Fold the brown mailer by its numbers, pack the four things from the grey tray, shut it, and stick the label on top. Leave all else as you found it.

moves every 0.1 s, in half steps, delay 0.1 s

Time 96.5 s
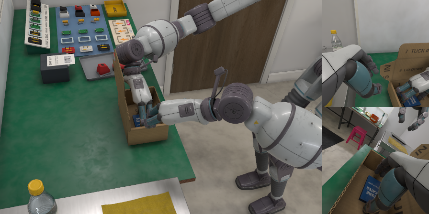C543 R495724474507597476525475406091t522502653i530613655m506614655e555683591 L510679429469581551593514534031t521468653i529417655m506416655e657670374

R499480498470502490500
R500452500493502498500
R499416504516500505500e462448514
R495396512528498508500e447424512
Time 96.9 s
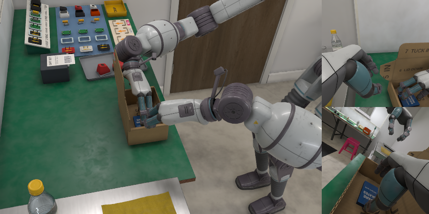C543 R494711474506597475524475406091t522502653i530613655m506614655e554681594 L510678429469580551593514534031t521467653i529417655m506416655e657670374

R494408529530500508500e452430515
R489446558522500504500e473454535
R480480590513500502500
R477500603509500501500
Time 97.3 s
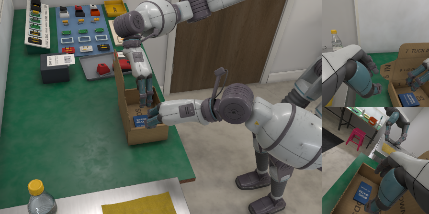C543 R492701486503599489525489404091t522502653i530613655m506614655e548671601 L510679428469580551593514534031t521468653i529417655m506416655e657670374

R479502603506500500500
R480502598506500500500
R479502596506500500500
R479502596507498502500
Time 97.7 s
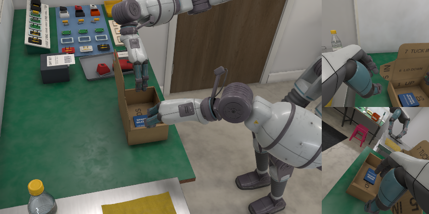C543 R488701509502600493525493403091t522502653i530613655m506614655e551669615 L510679429469580551593514534031t521467653i529417655m506416655e657670374

R480502598507498502500e513480557
R480502598506500500500e513478557
R480504598506500500500e515480554
R480508598504500501500e518484551
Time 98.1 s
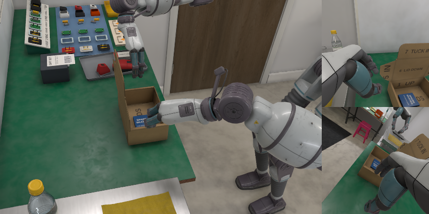C543 R483702533500600498525498403091t522502653i530613655m506614655e554665628 L510679429469580551593514534031t521468653i529417655m506416655e657670374

R479508596504500501500
R480510598
R482512598
R482514598
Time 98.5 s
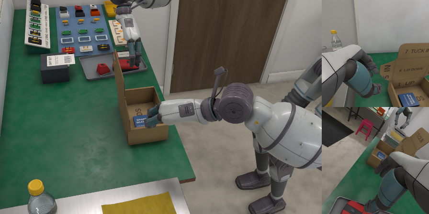C543 R479704554500600499525499403091t522502653i530613655m506614655e559662638 L510679429469580551593514534031t521467653i529417655m506416655e657670374

R482516598
R482516598e519484540
R484518599e518482536
R484516597e516486531
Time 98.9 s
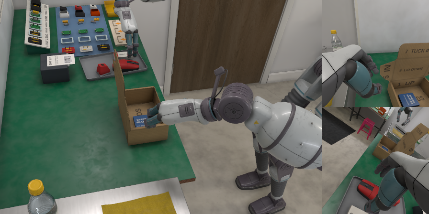C543 R476708576500600499525499403091t522502653i530613655m506614655e564659646 L510679429469580551593514534031t521468653i529417655m506416655e657670374

R484514591e514486525
R490512557
hold
R499500498
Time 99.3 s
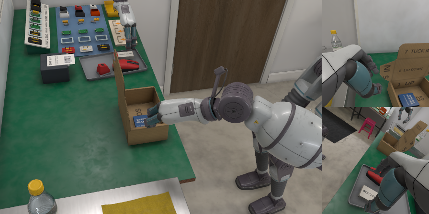C543 R474709586500600499525499403091t522502653i530613655m506614655e566657649 L510679429469581551593514534031t521468653i529417655m506416655e657670374

hold
hold
hold
R502514499t500504500i500496500m500497500
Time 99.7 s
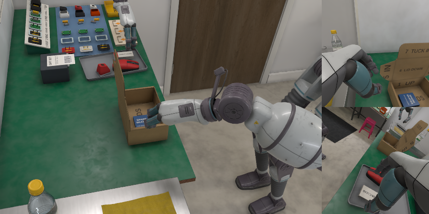C543 R474709586500600500525500403091t522502653i530613655m506614655e565657649 L510679429469581551593514534031t521468653i529417655m506416655e657670374

R501528497500502500500t500508500i500493500m500493500
R501536496t500511500i500490500m500490500
R501534496t499512500i500490500m500489500
R503534495t499511500i500489500m500489500
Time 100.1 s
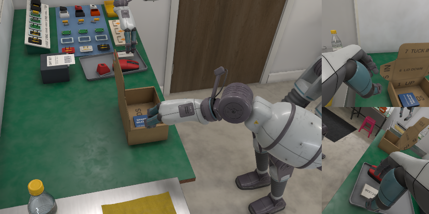C543 R474716585500600500524500403070t522513653i530603655m506604655e566660648 L510679429469581551593514534031t521468653i529417655m506416655e657670374

R503534497t500501500i500499500m500499500
R501534497500502500500t500504500i500497500m500499500
R499534498t500499500i500498500m500497500
R501530497t500504500i500495500m500495500
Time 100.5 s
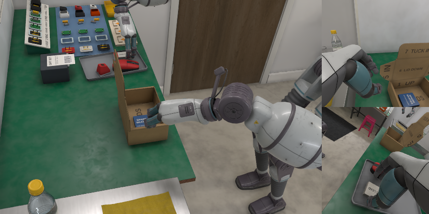C543 R475724585501600500524500403059t521518653i530597655m506598655e567663647 L510679429469581551593514534031t521468653i529417655m506416655e657670374

R503526495t500501500i500499500m500499500
Rt500506500i500496500m500499500
R499504498t501511499i500493499m500498499
Rt501514498i500491499m500496499
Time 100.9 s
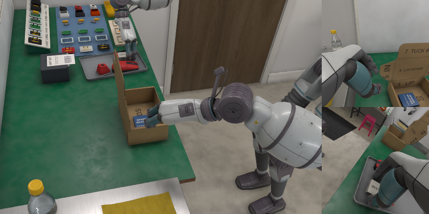C543 R475727584500600500524500403051t522523653i530593654m506596654e567664646 L510679429469581551593514534031t521467653i529417655m506416655e657670374

R500500500t500498500i500502500m500499500
Rt499496501i500502501
Rm500497501
Ri501500500m500496500
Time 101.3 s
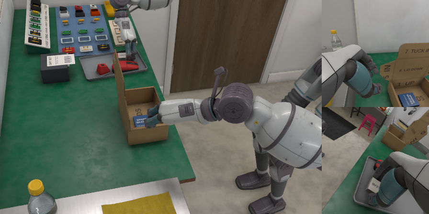C543 R475727584500600500524500403049t521524653i530592655m506594654e567664646 L510679429469581551593514534031t521468653i529417655m506416655e657670374

Rm500495500
Ri500501500m500495500
Rm500495500
Rm500495500
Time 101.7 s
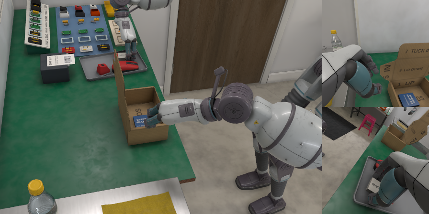C543 R475727584500600500524500403046t521524653i530593655m506587655e567664646 L510679429469581551593514534031t521468653i529417655m506416655e657670374

Rm500495500
Rm500495500
Rt500502500i500499500m500499500
Rt500507499i500496499m500500499
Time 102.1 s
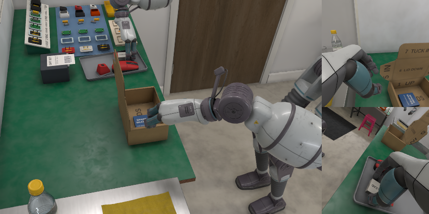C543 R475727584500600500524500403044t521523654i530593655m506583655e567664646 L510679429469581551593514534031t521467653i529417655m506416655e657670374

Rt501512498i500493499m500498499
Rt501514497i500492498m500496498
Rt500510498m500494498
Rt500511498i500494499m500492498
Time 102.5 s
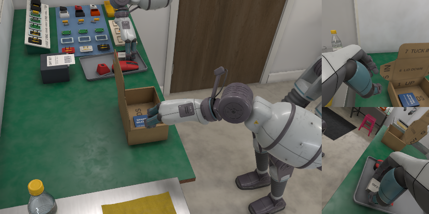C543 R475727584500600500524500403037t522529653i530588653m506585654e567664646 L510679429469581551593514534031t521468653i529417655m506416655e657670374

hold
hold
Rm501493498
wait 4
R500474500
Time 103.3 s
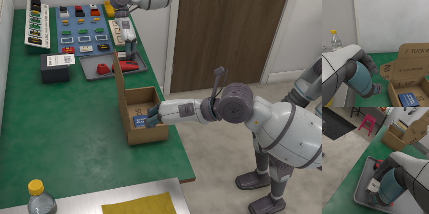C543 R475727584500600500524500403037t522528653i530587654m506584655e567664646 L510679429469581551593514534031t521468653i529417655m506416655e657670374

R500444500
R499412496e493466517
R504404484e490464514
R509424447t499511498
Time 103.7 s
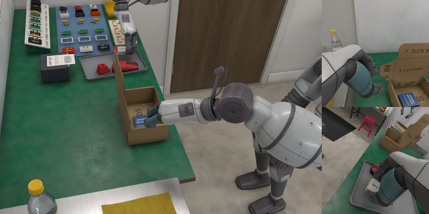C543 R475713583500600500524500403037t522528653i530587654m506584655e566658649 L510679429469581551593514534031t521468653i529417655m506416655e657670374

R516460409
R517484392500498500500
R515488393
R518490394
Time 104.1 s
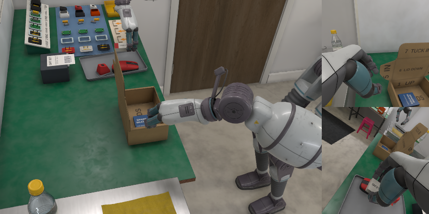C543 R478704565500600500524500403037t522528653i530587654m506584655e561661642 L510679429469581551593514534031t521467653i529417655m506416655e657670374

R520492395e474510456
R520492395500500500500
R520492395
R522494395
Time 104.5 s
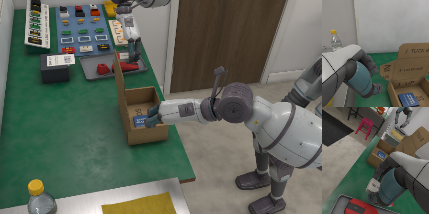C543 R482703539500600501524501403037t522528653i530587654m506584655e556663632 L510679429469581551593514534031t521468653i529417655m506416655e657670374

R523496397
R524500396
R526500396e480510441
R525498398e480508441
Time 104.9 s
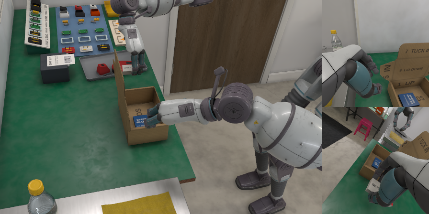C543 R487702516500600501524501403037t522528653i530587654m506584655e551666619 L510679429469581551593514534031t521468653i529417655m506416655e657670374

R525498398498498501500e481508437
R525502398
R524498396
R526494394
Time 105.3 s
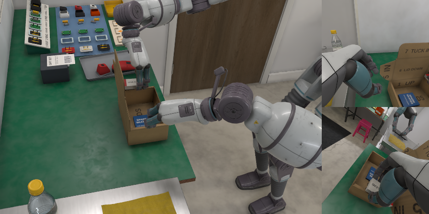C543 R492702496501600500525500403037t522528653i530587654m506584655e547668604 L510679429469581551593514534031t521468653i529417655m506416655e657670374

R526498396
R522532414
R515570439
R508592472e517532480
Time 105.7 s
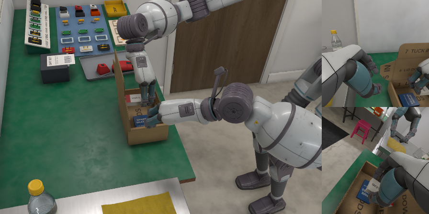C543 R496706476501600501525500403037t522528653i530587654m506584655e547672589 L510679429469581551593514534031t521467653i529417655m506416655e657670374

R501590497t498511498m500492497
R498564507
R501538504
R499514503
